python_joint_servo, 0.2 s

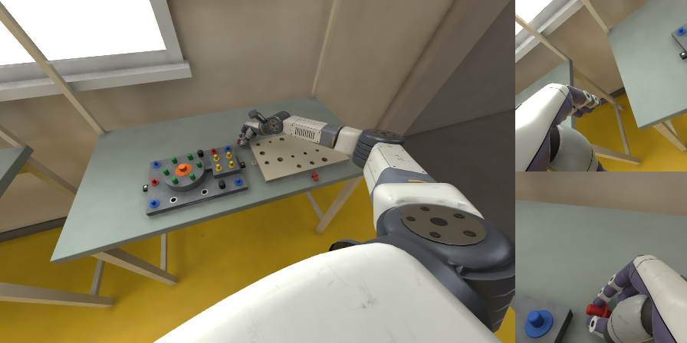R joints 59 51 -70 76 82 -30 41, 692 -256 19, 11 61 -78, 98 -17 0, 2, tips 15 35 125, 16 59 126, 6 45 63, -10 43 56, -22 42 51. L joints -7 83 53 127 91 -100 32, 373 399 325, 0 0 -100, -100 0 0, 96, tips 15 12 123, 21 -106 124, 4 -106 125, -13 -107 122, -28 -104 102. Torso joints 687. Base. Head -28 50. Camera 118 -36 542, 56 -30 -77, -47 -88 0
right.servo_j([1.022, 0.884, -1.222, 1.328, 1.430, -0.520, 0.710])
right.gripper.move(0.002)
right.move_thumb(0.015, 0.035, 0.125)
right.move_index(0.016, 0.059, 0.126)
right.move_middle(0.006, 0.045, 0.063)
right.move_ring(-0.010, 0.043, 0.056)
right.move_little(-0.022, 0.042, 0.051)
left.servo_j([-0.128, 1.452, 0.923, 2.217, 1.592, -1.738, 0.558])
left.gripper.move(0.096)
left.move_thumb(0.015, 0.012, 0.123)
left.move_index(0.021, -0.106, 0.124)
left.move_middle(0.004, -0.106, 0.125)
left.move_ring(-0.013, -0.107, 0.122)
left.move_little(-0.028, -0.104, 0.102)
torso.move(0.687)
base.move(0.000, 0.000, 0.000)
head.move(-0.493, 0.875)

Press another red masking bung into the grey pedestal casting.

right.gripper.move(0.007)
right.move_thumb(0.015, 0.031, 0.125)
right.move_index(0.015, 0.063, 0.126)
right.move_ring(-0.011, 0.042, 0.056)
right.move_little(-0.021, 0.041, 0.051)
head.move(-0.492, 0.875)
